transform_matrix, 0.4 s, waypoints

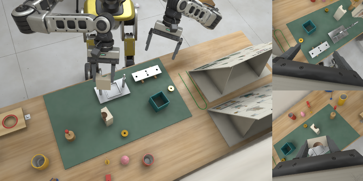R 523 -64 214, 53 -7 -84, -14 -99 0, 56. L 394 186 189, 47 -23 -85, -44 -90 0, 110. Base. Camera 949 -64 959, -44 14 -89, 12 99 10
right matrix: 0.834 -0.139 0.534 0.523 -0.117 -0.990 -0.074 -0.064 0.540 -0.001 -0.842 0.214; gripper: 0.056
left matrix: 0.765 -0.438 0.471 0.394 -0.371 -0.899 -0.234 0.186 0.526 0.004 -0.850 0.189; gripper: 0.110
base: 0.000 0.000 0.000

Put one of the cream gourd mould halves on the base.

right matrix: 0.819 0.250 0.517 0.493 0.211 -0.968 0.134 -0.027 0.534 -0.001 -0.846 0.198; gripper: 0.045
left matrix: 0.765 -0.438 0.472 0.394 -0.371 -0.899 -0.233 0.186 0.526 0.003 -0.850 0.189
